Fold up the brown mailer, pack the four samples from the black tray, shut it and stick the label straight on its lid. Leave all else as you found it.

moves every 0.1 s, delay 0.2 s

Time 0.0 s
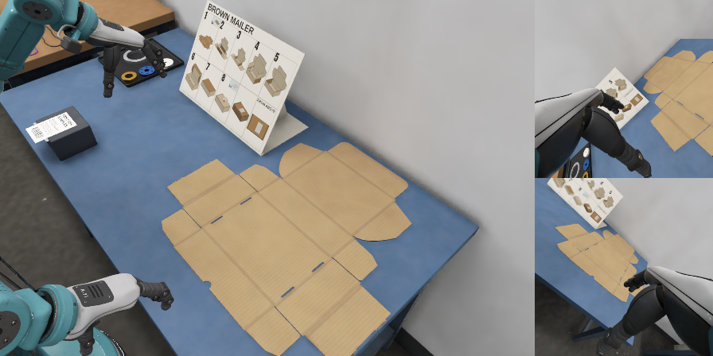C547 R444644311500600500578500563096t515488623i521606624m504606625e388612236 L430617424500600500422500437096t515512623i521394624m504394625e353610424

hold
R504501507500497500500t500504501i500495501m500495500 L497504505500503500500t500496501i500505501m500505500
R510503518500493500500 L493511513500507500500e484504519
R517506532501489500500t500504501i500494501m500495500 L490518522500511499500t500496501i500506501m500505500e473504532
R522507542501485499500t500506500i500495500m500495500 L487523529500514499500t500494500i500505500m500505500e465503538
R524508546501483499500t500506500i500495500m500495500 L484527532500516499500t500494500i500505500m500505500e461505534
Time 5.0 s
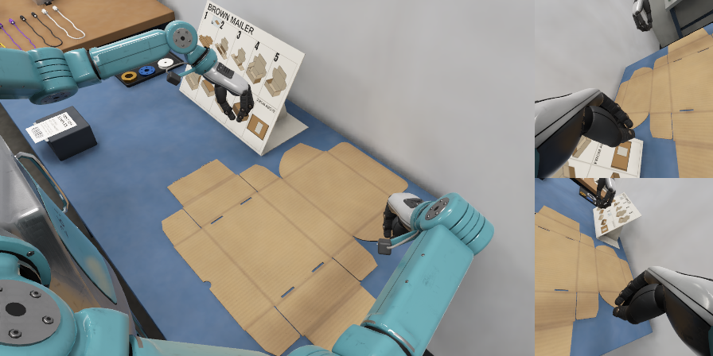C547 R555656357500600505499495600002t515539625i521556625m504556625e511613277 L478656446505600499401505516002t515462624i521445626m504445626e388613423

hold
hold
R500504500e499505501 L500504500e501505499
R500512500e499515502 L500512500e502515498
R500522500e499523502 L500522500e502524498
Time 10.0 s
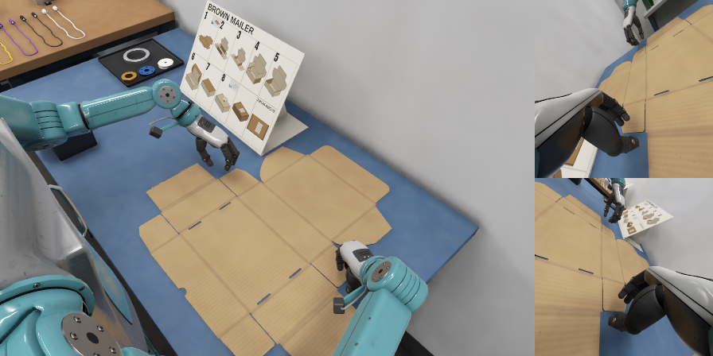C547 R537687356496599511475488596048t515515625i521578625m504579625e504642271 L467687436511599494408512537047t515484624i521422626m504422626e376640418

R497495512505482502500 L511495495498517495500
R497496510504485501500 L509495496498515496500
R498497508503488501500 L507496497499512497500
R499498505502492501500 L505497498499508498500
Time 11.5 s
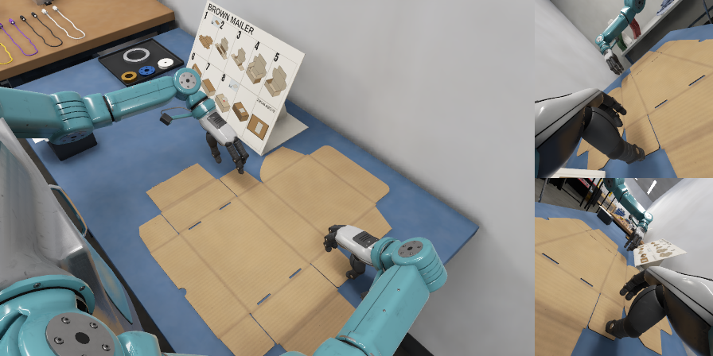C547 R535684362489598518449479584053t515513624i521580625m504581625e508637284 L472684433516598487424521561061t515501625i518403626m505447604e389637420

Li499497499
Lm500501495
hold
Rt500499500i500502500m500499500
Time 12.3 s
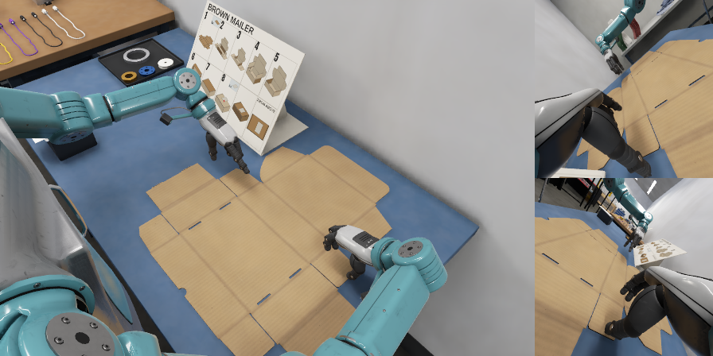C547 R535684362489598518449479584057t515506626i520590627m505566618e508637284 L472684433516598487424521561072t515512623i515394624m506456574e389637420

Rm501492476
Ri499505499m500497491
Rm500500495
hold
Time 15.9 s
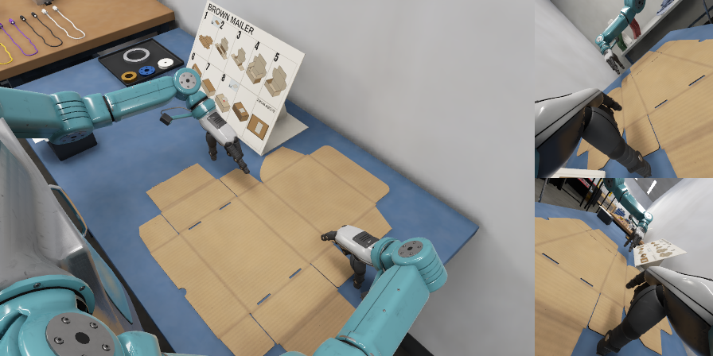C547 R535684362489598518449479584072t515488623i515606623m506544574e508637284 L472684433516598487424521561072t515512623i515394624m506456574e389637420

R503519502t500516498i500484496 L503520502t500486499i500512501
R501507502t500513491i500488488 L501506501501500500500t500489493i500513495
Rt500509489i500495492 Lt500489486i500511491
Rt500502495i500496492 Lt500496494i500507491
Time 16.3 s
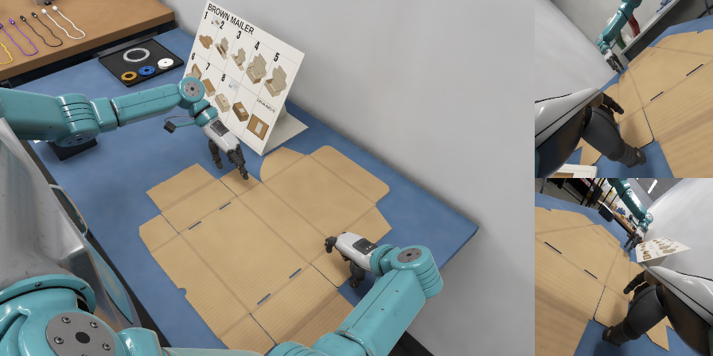C547 R536691363489598518449479584042t515507621i515585619m506544574e507637287 L473691434516598487424521561047t515495622i515409624m506456574e392637418

Rt500503494 Lt500497494i500504492
Rt500504497i500496498m500500499 Lt500497496i500501500
R500503500t500502499i500499500 L501504500t500498496i500501498
R499510501t500500498i500501499m501500500 L501511499t500498498i500502499
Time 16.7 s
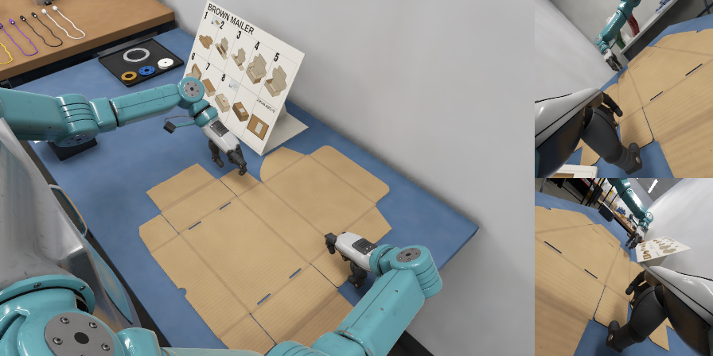C547 R536691363490598518449480584033t515513612i515580612m506544574e507637287 L473691434516598487424520561035t515487611i515417615m506456574e392637418

R499515502m500500501 L502515499t500496499i500505498m501500498
R499514501 L501514500t500493499i500507499m501500497
R500510500 L500510500t500501501i500499500m500500501
R500508500 L500508500t500500501i500500499m499500500
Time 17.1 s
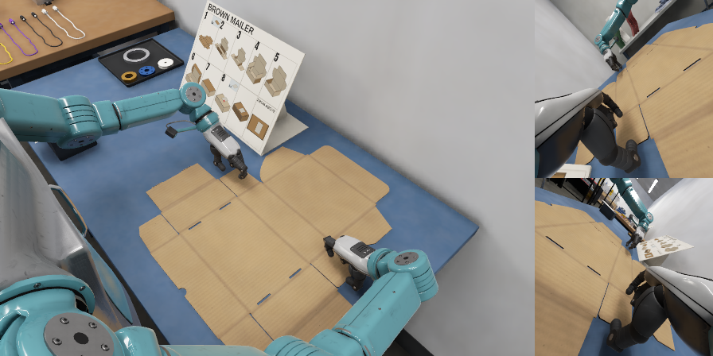C547 R536696363489598518449479584034t515513610i515581611m506544575e507637289 L474696434516598487424521561029t515483610i515422613m506456573e395638417

R500506500 L500506500t500505500i500496498m500500502
hold
hold
Lt500502500
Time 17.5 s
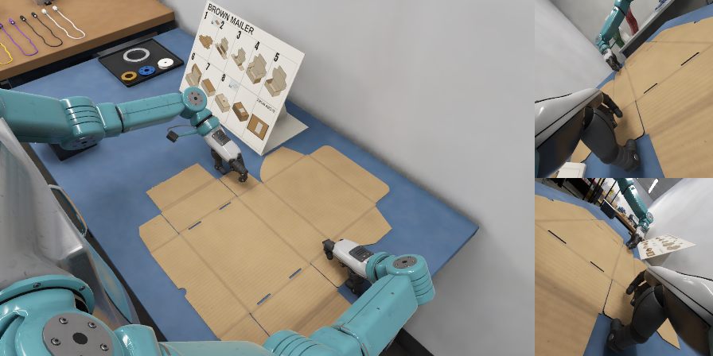C547 R536698363490598518449479584034t515513610i515581611m506544575e506637291 L474699434516598487424521561032t515486610i515420612m506456574e396638416

Lt500502500
Rt500499501
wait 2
R500502500 L500502500
R500504500 L500503500
L500503500
L500503500t500502501
Rt499498501
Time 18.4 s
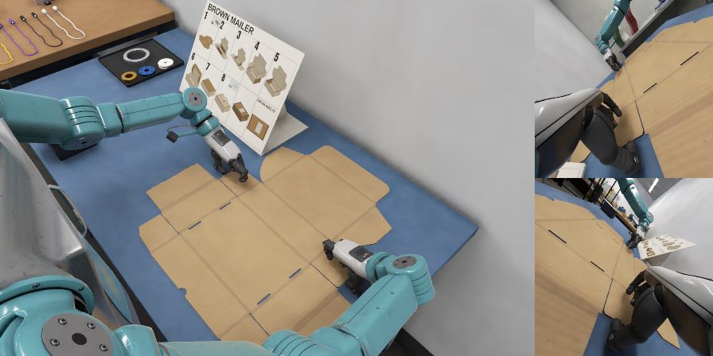C547 R536698363490598517449480584033t516514610i515581611m506544575e506637291 L474699434516598488424520561034t515487609i515419611m506456575e396638416

hold
Lt500502502
Rt499498502
Rt499497502
R499504501499500500500 L501504499500500501500
R498505502497500498500 L502505497502500503500t500503501
R497505504497500498500 L504505496503500504500
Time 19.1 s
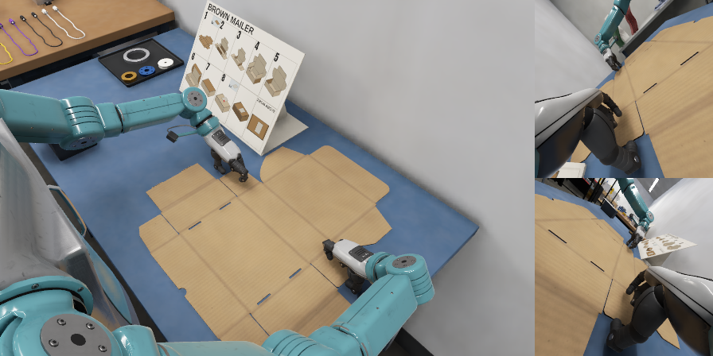C547 R536698363491598516449482584034t515513610i515581611m506544575e506637291 L474699434515598489423519561034t515487610i515419611m506456575e396638416

R496505505 L504505495
R495505505 L505505495
R495505504500500501500 L504505495t501500501
R496505503t500500501 L503505496
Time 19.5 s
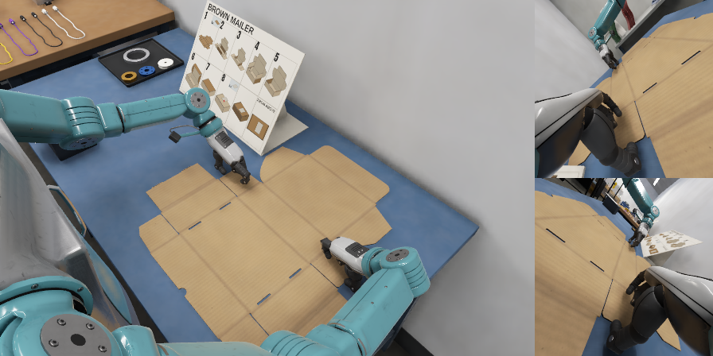C547 R535698365493599514449485585036t514511610i515581611m506544575e506637291 L475699433512599492423514562036t515489610i515419611m506456575e397638416

Rt501500501
R497503502t501501501 L502502496498500499500t501499501
R497498502502499502500t502502501 L502497496497500498500t501498501
R498493501506500504500 L501492497495500495500
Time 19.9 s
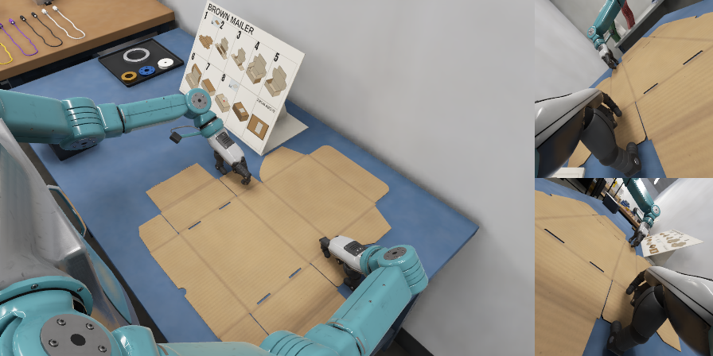C547 R534698365493599513449485585036t514511611i515581611m506544575e506638291 L475699432512599492423514562036t514489611i515419611m506456575e396638416

R499487499512500508500t502503500 L500487499491500489500
R500482499515500509500t502504499 L499482500489500486500t501496499
R499480501514500509500 L501480499490500487500
R499485502508500505500t501505498 L501485499t501495499
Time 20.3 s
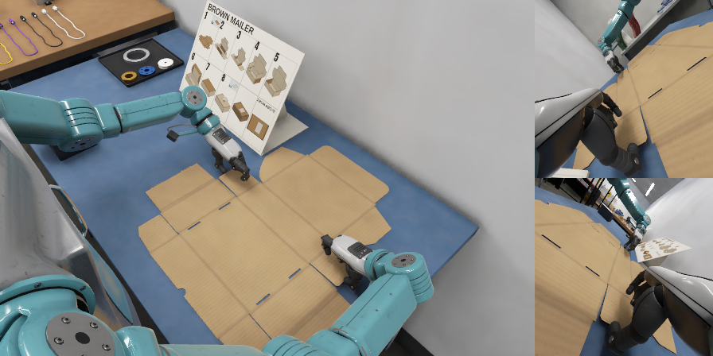C547 R534694364485596526450470582037t515510612i515581611m506544575e506638289 L475694432523596482425530560037t515490612i515419611m506456575e394639416

R501495500499500499500 L500495501501500501500t501496498
R503505497493500496500t500504498 L497505504505500507500t501496498
R505514494491500495500t500501499 L496513506506500508500t500499499
R504518495492500495500t499499500 L496519505505500507500t499501500
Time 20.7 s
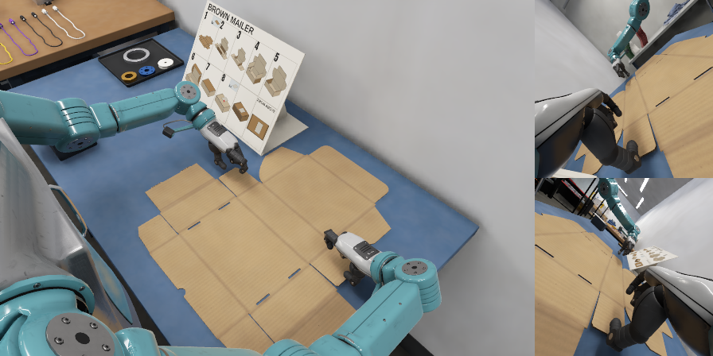C547 R535691364484595527451469581032t516515610i515581611m506544575e506638288 L474691433524595481426531560032t516485610i515419611m506456575e393639417

R502518499494500496500t499498501 L499520502504500505500t499502501
R499514502496500498500 L502514499503500504500
R497507504 L503507497
R496502504 L504502495
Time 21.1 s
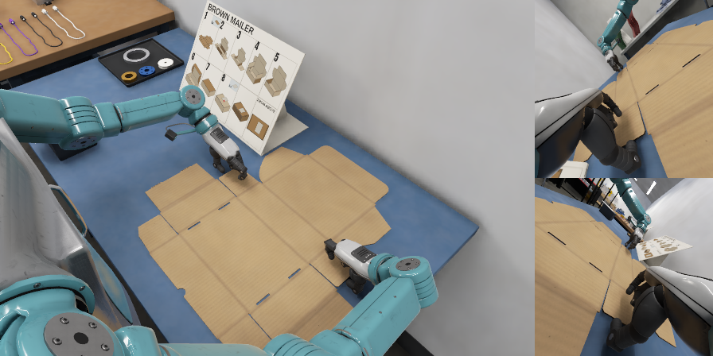C547 R536698363489598518449479583034t515513610i515581611m506544575e506637290 L473698434516598487424521561034t515487610i515419611m506456575e396638416

R495502505 L504502494
R496497504503500502500 L504498495498500497500
R497490503508500505500 L502490496494500493500
R497482503512500507500t501501500 L502482496491500489500
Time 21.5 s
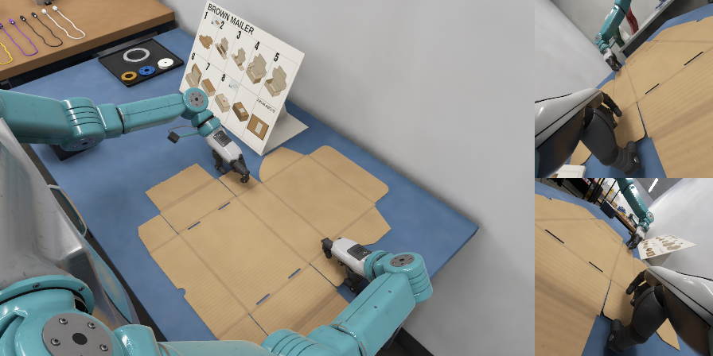C547 R535698364489598519449478583035t515512611i515581611m506544575e506638291 L475698433517598487424521561035t515488610i515419611m506456575e396638416

R495477504515500509500t501502499 L504476494489500486500t501498499
R493475507514500508500t501503499 L506475492490500488500t501497499
R490477510509500506500 L509477489493501492500t501496499
R490484510t501504499 L509483489496501496500t502495499
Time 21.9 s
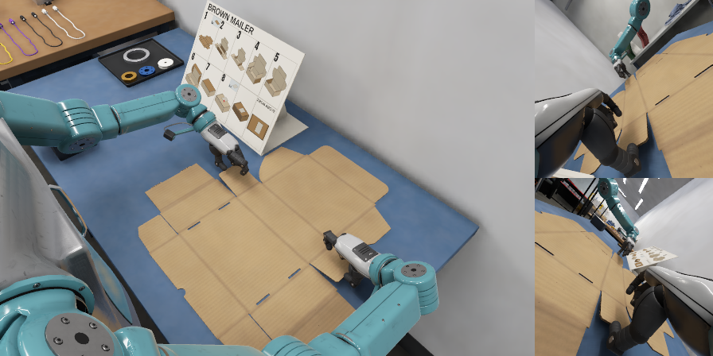C547 R534689366480591535453459578037t515510611i515581611m506544575e505639288 L476689431532591475428540557037t514490611i515419611m506456575e393640416

Rt502504499 L506493491
R495501505502500502500
Rt502503500
hold
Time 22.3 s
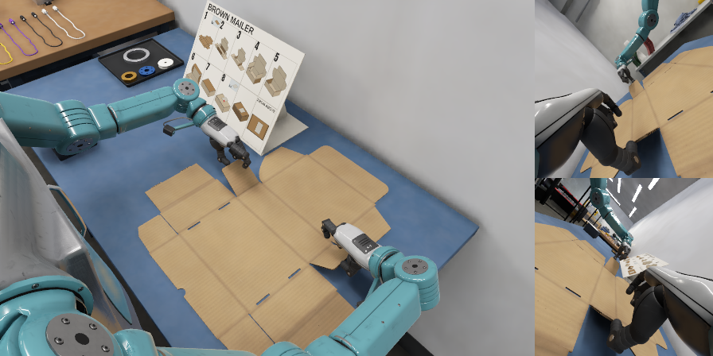C547 R532684368478590539454456577034t515514609i515581611m506544575e505640287 L478684429534590473430544556033t515486609i515419611m506456575e393640416

hold
R491497509t502501501 L508498490
R486492516t502501502 L513492484e500503497
R481493520 L517493479e502503496
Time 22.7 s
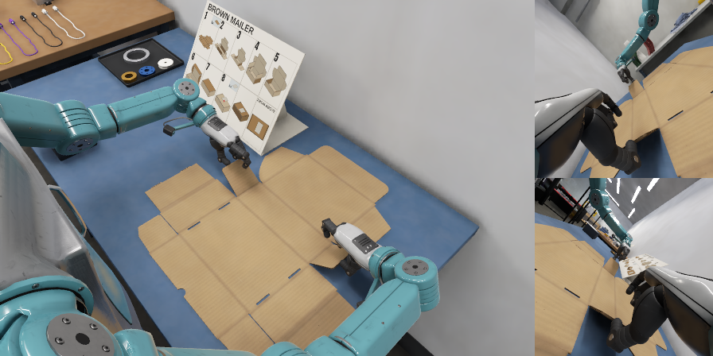C547 R531682369478589539454455577033t515514609i515581611m506544575e505640287 L479682428535590473430544556033t515486609i515419611m506456575e393640415

R481497521t501501502 L518496480t501500502
R483495519 L517496480
R483497519t499500500e496501507 L516498480t500500501
R484501519500500500500 L516501481
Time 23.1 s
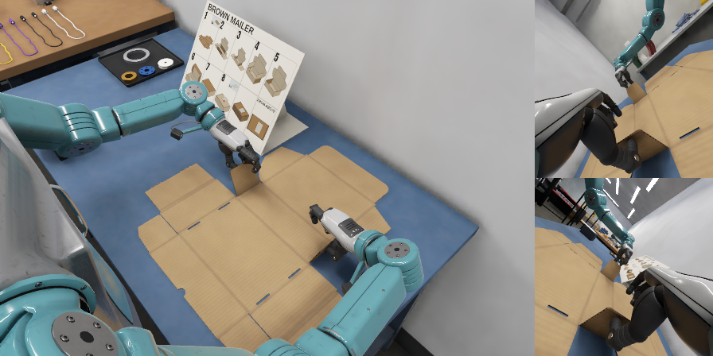C547 R524680377477589539454455576033t517514611i515581611m506544575e502642290 L485680420535590472430545556033t516486611i515419611m506456575e394641413

R485501517 L516502482t500501500
R490501511 L514503484
R497500503 L512504486t499500499
R503500497t499500500 L511508487
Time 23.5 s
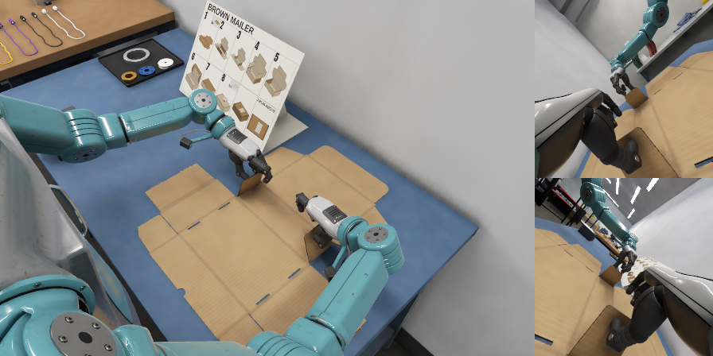C547 R518681383477589539454455576034t516513611i515581611m506544575e500642293 L493681412535589472430545556035t516488611i515419611m506456575e398642410

R506499493 L511510487
R508498491t499500499 L511512488
R509496490 L510513489
R509495490 L508515491
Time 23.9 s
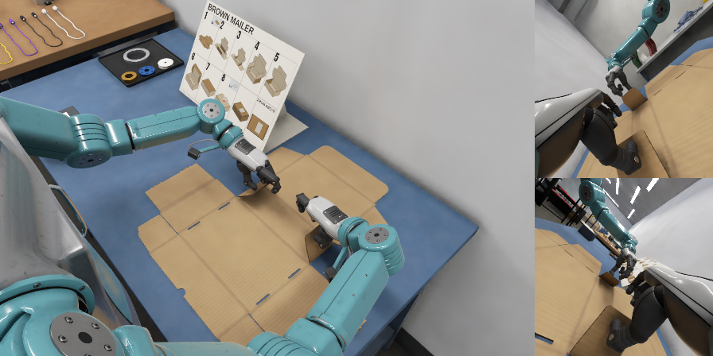C547 R520680381477589539454455576034t515513611i515581611m506544575e501642291 L497685407535589472430545556034t515487610i515419611m506456575e402643407

R508496491 L506514493
R505498494 L504510496
R501500499
R492504509 L496491506
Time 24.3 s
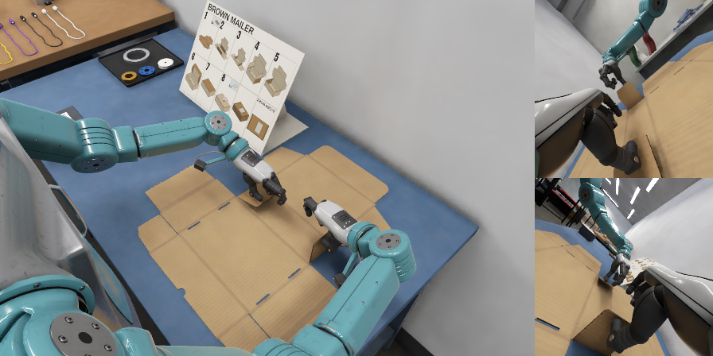C547 R523678377477589539454455576034t515513610i515581611m506544575e502642289 L499690404535589472430545556034t515487610i515419611m506456575e406643404

R484507519t501500500 L489479513
R479510523 L482476521
R479511524 L478480524
R482513520t500500501 L478486524
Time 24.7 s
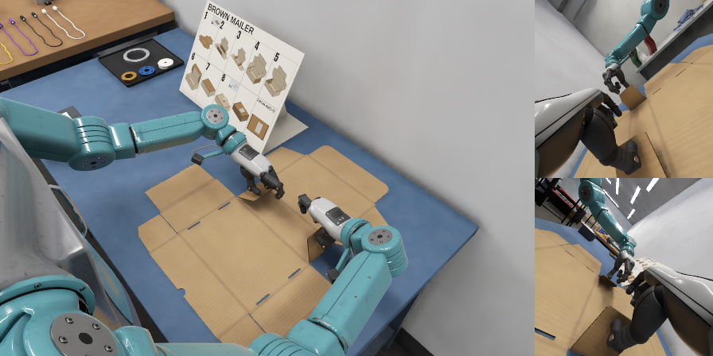C547 R517682385477589539454455576034t515513610i515581611m506544575e500642293 L494683410535589472430545556034t515487610i515419611m506456575e401643408

R486514516 L481491521
R490515512 L485494517
R492515509 L489495513
R495512506 L493497509
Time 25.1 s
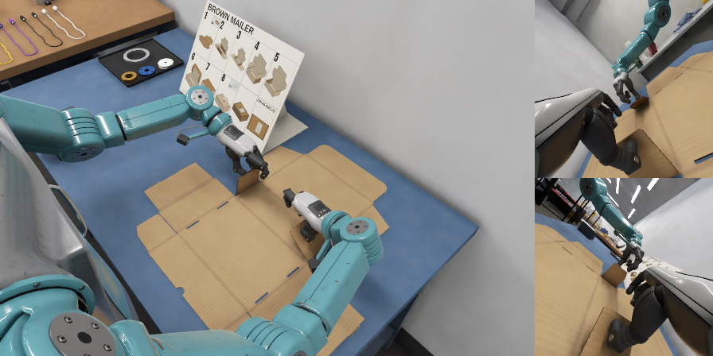C547 R511687391477589539454455576035t515513611i515581611m506544575e496643299 L487679418535589472430545556034t515487610i515419611m506456575e395642412

R496509504 L497499504
R498505502 L499500501
hold
Rt501500499
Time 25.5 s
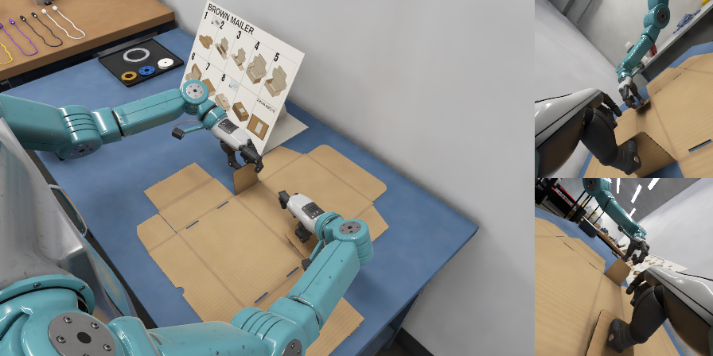C547 R510691393477589539454455576034t515513611i515581611m506544575e495643302 L485678420535589472430545556034t515487610i515419611m506456575e394641413

hold
hold
hold
R506490493 L494495507
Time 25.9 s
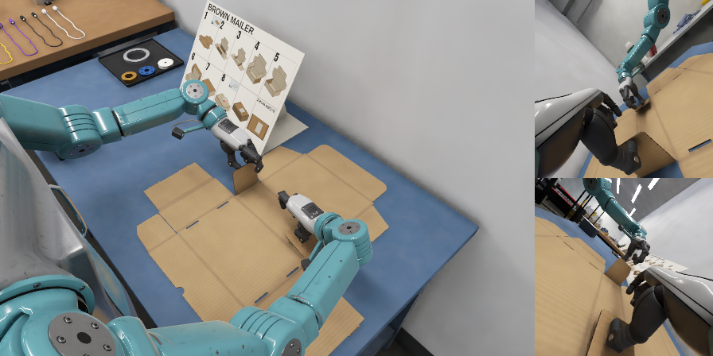C547 R510691393477589539454455576034t516513610i515581611m506544575e495643302 L485678420535589472430545556034t515487610i515419611m506456575e394641413

R512480486 L488490514501500501500
R520473477 L481488520502500502500
R525472471t499500501 L477489521503500503500
R530475466 L472492516503500504500
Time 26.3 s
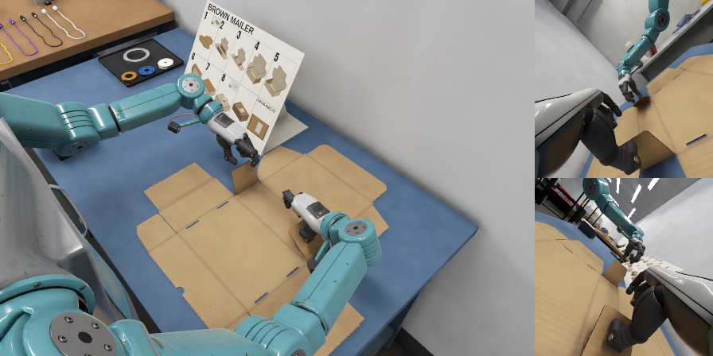C547 R514684387477589539454455576034t516513610i515581611m506544575e498643296 L481675425534590473430543557034t515487610i515419611m506456575e391640416

R532480464499499500500 L468495507503500505500e470497509
R533484463497500499500 L466497495503501504500
R530487462495500497500 L466500486503501503500
R515491458494500497500 L467503479502502503500
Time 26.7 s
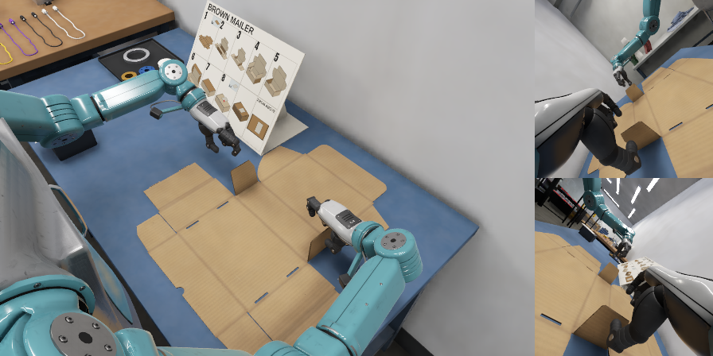C547 R528675372478590537453457577034t515513611i515581611m506544575e504640286 L468673429528593478427536559034t515487610i515419611m506456575e379639419

R498494456494500497500e501503457 L468505475502503503500
R479500458495499497500e492508452 L469507473502504503500
R467504462496497498500e486509453 L470508472502504503500
R461508466497495498500 L470509472502505503500
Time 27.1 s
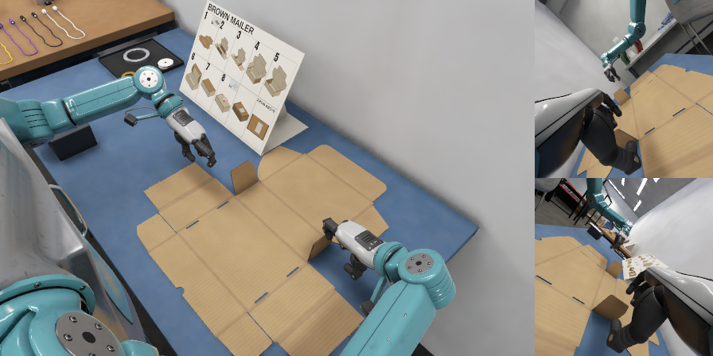C547 R528672354483594530451465580034t515513611i515581611m506544575e505641269 L454674419524595481428531562034t515487610i515419611m506456575e363640417

R460510467496494498500 L470510473502505503500
R460512467496494498500 L471510473502505503500
R460512467496494498500 L471510473502505503500
R460512468496493498500 L473512474502505502500
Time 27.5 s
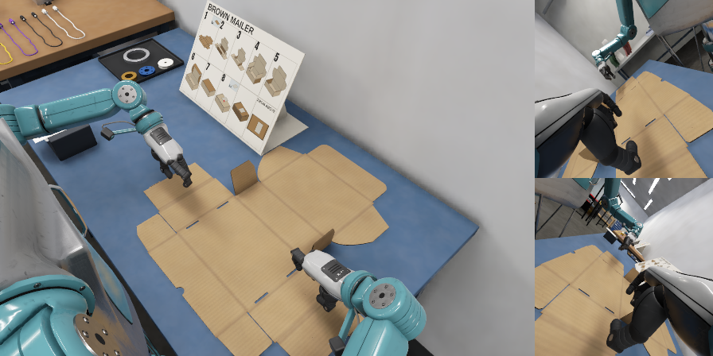C547 R510677338485596523443473578034t515513611i515581611m506544575e498643252 L440679406518597483432525569034t515487610i515419611m506456575e351640413

R462514469496493498500 L476516477502505502500
R466520474497495498500 L481519480501503502500
R473525480498497499500 L485521484501502502500
R482526487498498500500 L491520489
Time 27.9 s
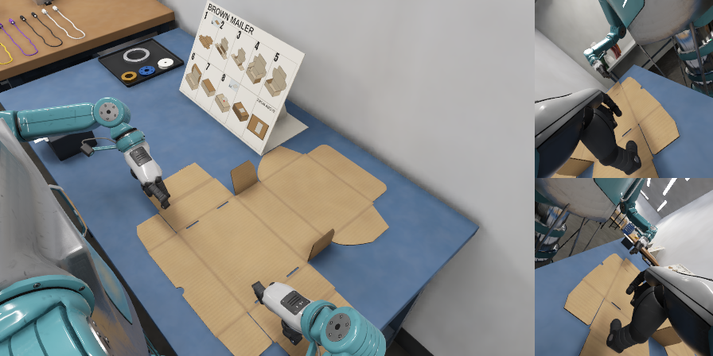C547 R496683327487598518437478574034t515513611i515581611m506544575e490642239 L431685398515598485435521573034t515487610i515419611m506456575e342638410

R490523494499499500500 L495518494
R496514498 L498511497
R499505500
hold
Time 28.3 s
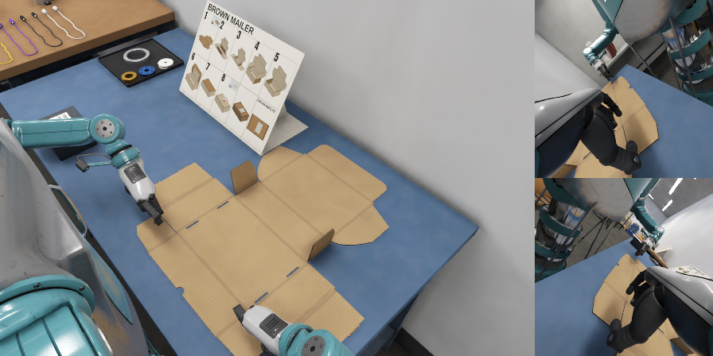C547 R491692323487598516436479574034t515513611i515581611m506544575e486643236 L428692394514598485435520573034t515487610i515419611m506456575e340639407

hold
hold
R497507502 L498508500
R494515504500499500500 L496515500
R495518504498499498500 L497518499502499502500
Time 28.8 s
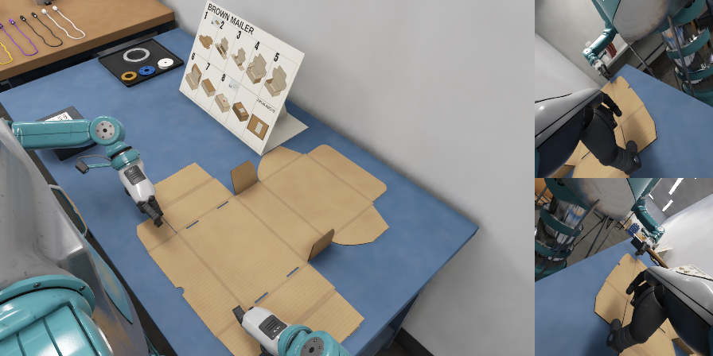C547 R490694324486598516436479574034t515513611i515581611m506544575e486643236 L427694394513598485435520574034t515487610i515419611m506456575e340639406

R498515502496500496500 L500516499504499503500
R499510501 L501511499503500503500
R499506500499500499500 L500506500
R499504501 L500504499t500501501
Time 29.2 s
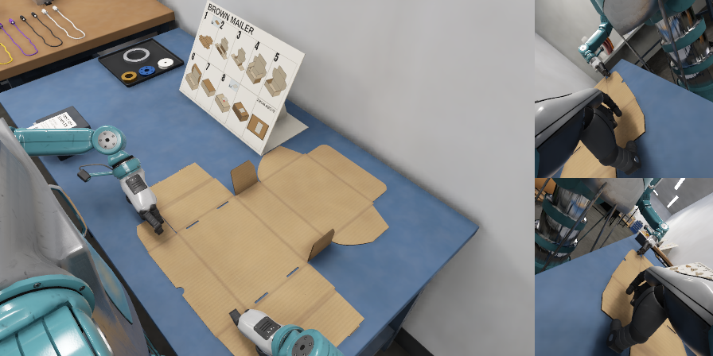C547 R489699324490599512435484574034t515513610i515581611m506544575e485645239 L427699394511599488434516574033t515486609i515419611m506456575e341641405

R498504502 L502503497
R496504504 L503503496
R495503504t501499501 L504503495t501502502
R495503504 L504503495
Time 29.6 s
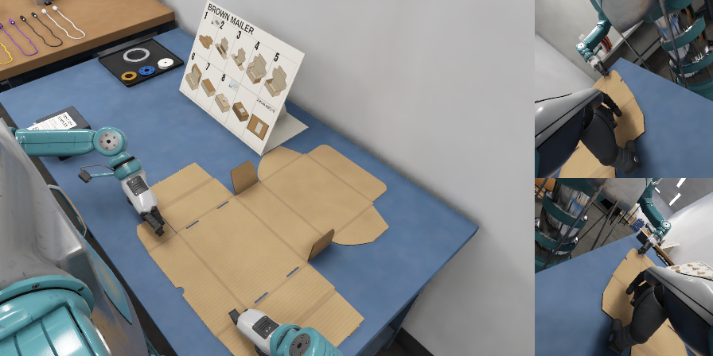C547 R489699325491599512435485574034t515513609i515581611m506544575e485646239 L428699394510599489434515574033t515486609i515419611m506456575e342641405

R495504504 L503503495
R496504503t501501501 L502504495t500500502
R496503502 L502504496
R496500502 L502500496498500498500
